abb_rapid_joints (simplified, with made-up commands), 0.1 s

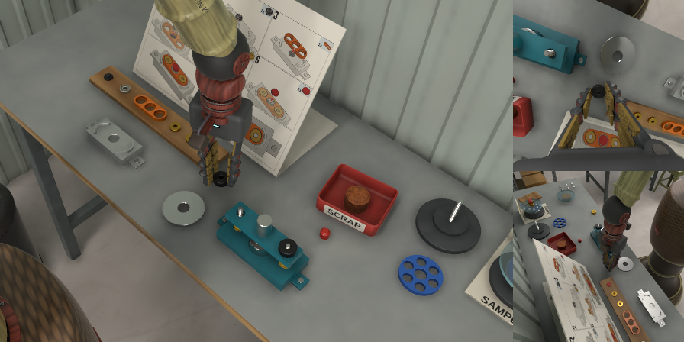R joints -20 18 42 93 1 26 -18, 512 176 47, 0 1 -100, -60 80 0, 28. Torso joints 260. Camera 176 -401 867, 37 52 -77, 84 -54 4
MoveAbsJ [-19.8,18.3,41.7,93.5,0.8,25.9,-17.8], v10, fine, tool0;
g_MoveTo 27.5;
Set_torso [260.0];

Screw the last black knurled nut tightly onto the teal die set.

MoveAbsJ [-19.3,15.3,40.8,95.2,-0.2,28.2,-42.3], v200, fine, tool0;
g_MoveTo 17.8;
